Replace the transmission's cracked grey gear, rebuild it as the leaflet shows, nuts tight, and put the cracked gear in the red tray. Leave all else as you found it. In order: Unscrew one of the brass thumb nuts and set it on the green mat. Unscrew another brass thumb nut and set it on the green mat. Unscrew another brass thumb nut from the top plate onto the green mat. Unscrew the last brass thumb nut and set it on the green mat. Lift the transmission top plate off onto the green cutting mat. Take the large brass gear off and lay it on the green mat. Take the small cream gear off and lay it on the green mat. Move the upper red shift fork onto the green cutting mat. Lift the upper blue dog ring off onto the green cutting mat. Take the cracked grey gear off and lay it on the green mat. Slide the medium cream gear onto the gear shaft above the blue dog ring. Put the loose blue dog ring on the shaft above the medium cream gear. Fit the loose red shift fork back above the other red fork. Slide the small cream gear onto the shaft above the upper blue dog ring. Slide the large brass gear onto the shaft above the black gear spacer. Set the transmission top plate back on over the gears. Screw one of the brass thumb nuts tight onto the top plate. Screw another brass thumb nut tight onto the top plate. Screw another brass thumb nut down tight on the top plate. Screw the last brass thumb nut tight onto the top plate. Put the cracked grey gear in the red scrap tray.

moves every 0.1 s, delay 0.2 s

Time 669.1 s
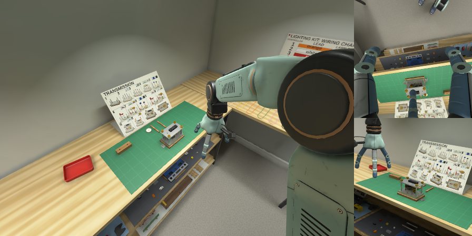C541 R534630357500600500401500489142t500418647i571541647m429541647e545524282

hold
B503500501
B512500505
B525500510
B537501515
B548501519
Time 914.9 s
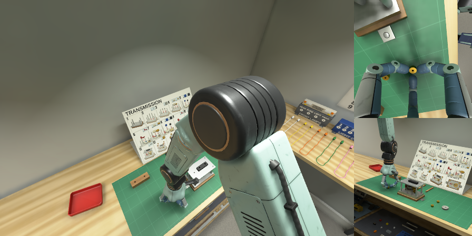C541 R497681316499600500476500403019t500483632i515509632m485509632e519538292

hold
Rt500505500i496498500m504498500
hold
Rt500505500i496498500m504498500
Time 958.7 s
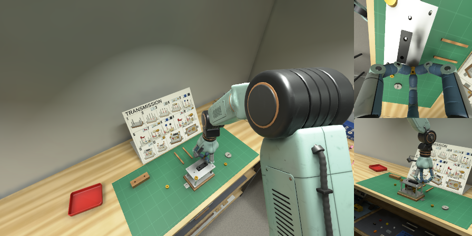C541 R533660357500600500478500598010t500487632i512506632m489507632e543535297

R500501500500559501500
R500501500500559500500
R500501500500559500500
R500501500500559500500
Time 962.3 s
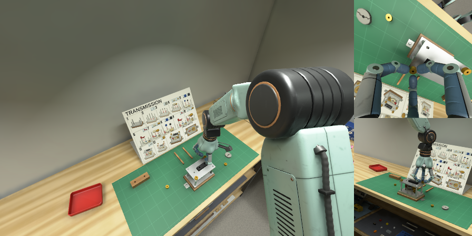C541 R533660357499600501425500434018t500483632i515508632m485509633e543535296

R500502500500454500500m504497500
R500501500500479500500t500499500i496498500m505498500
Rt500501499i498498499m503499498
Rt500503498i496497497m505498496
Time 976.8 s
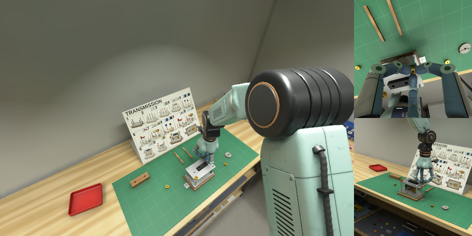C541 R533660357499600501594501467010t500487632i512506632m489507632e543535297

R500500500500533500500t500498500i502501500m498501500
R500499500501485500500t500496500i504502500m496502500
R500498500501452500500
R500499500500442500500t500497500i502502500
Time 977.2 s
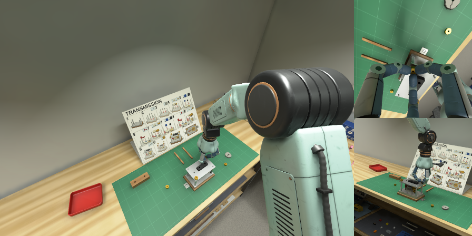C541 R533660357499600500548501412011t500487632i512506632m489507632e543535297

R500500500500441500500
R500500501500440500500
R500500500500441500500
R500500500500441500500
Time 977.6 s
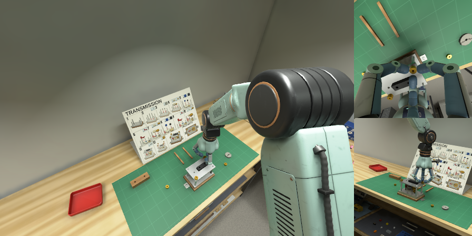C541 R533660357499600501596501473019t500483632i515509632m485509632e543535297

R500500500500440500500
R500500500500440500500
R500500500501440500500
R500500500501440500500
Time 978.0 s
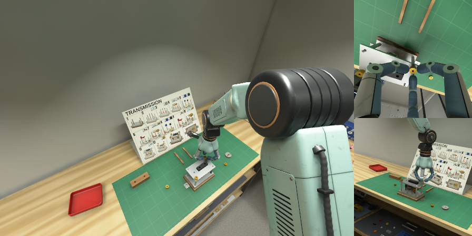C541 R533660357499600500582500558019t500483632i515509632m485509632e543535297

R500500500500441500500
R500500500500441500500
R500500500500440500500
R500500500500441499500
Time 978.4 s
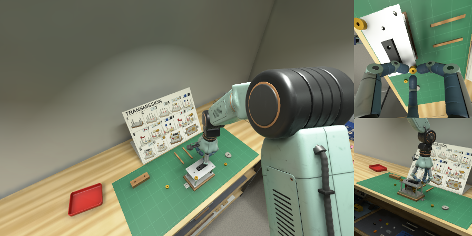C541 R533660357499600501506499600019t500483632i515509632m485509632e543535297

R500500500500441499500
R500500500500440500500
R500500500500441500500
R500500500500440500500
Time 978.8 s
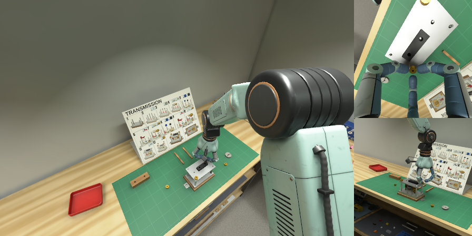C541 R533660357500600501425499567019t500483632i515509632m485509632e543535297

R500500500500439500500
R500500500501440500500
R500500500501441500500
R500500500500441500500
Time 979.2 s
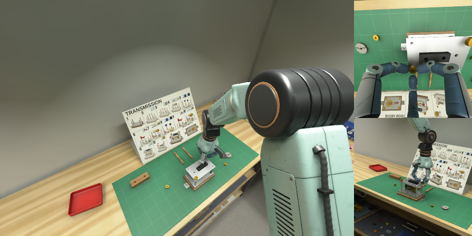C541 R533660357499600500401499483019t500483632i515509632m485509632e543535297

R500501500500441500500t500505500i496498500m504498500
R500502500500440500500
R500502500501453500500t500505500i496498500m504498500
R500501500501478500500t500504500i496497500m504497500
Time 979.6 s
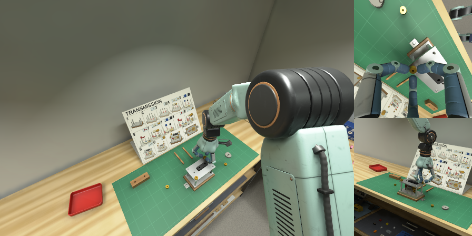C541 R533660357499600500451500413018t500484632i515509632m485508632e543535297

Rt500499500i500499500m502499500
Rt500501499i498498498m503498498
Rt500503497i496497496m505498496
R500501500500513500500
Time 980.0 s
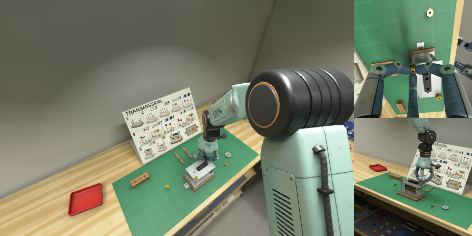C541 R533660357499600501492501400011t500487633i511507633m488506633e543535297

R500500500499535500500m504498497
R500500500499550500500
R500500500500554500500
R500500500500556500500i495498497m504497496
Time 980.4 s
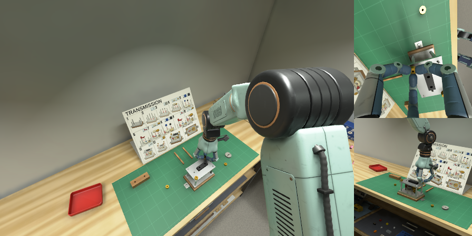C541 R533660357499600501468500405010t500487632i512506632m489507632e543535297

R500500500500556500500t500504498i494497497m505496496
R500500500500555500500t500505497i493497496m506496495
R500500500500556500500m506495495
R500500500500554500500i492496495m507495495
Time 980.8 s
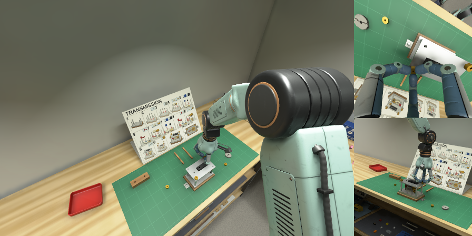C541 R533660357499600501413500450010t500487632i512506632m489507632e543535297

R500500500500556500500
R500500500500555501500
R500500500500556501500
R500500500499555500500
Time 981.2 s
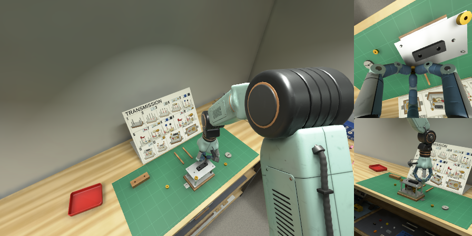C541 R533660357500600501409500541010t500487632i512506632m489507632e543535297

R500500500499555500500
R500500500500556500500
R500500500500556500500
R500500500500555500500
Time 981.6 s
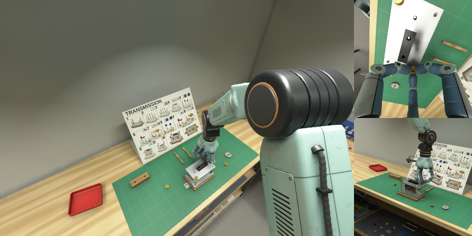C541 R533660357500600500469500595010t500487632i512506632m489507632e543535297

R500500500500555500500
R500500500501554500500
R500500500500555500500
R500500500500555501500
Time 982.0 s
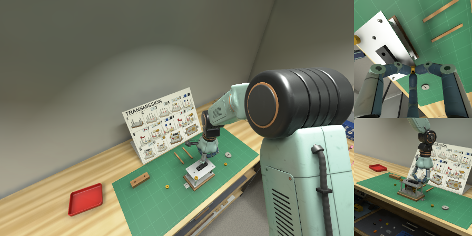C541 R533660357500600500551500586010t500487632i512506632m489507632e543535297

R500500500500555500500i491498494m506493494
R500500500500555500500
R500500501500556500500
R500500501500557500500t500504498i493500497m503494496
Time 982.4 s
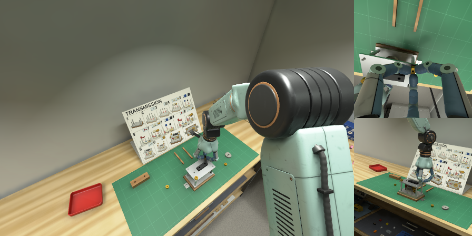C541 R533660357499600501598501521010t500487632i512505632m490507632e543535297

R500500501500555500500
R500501500500555500500i494501497m503493496
R500501500500555500500t500504497i493500496m505493495
R500501500500543500500t500505497i493499496
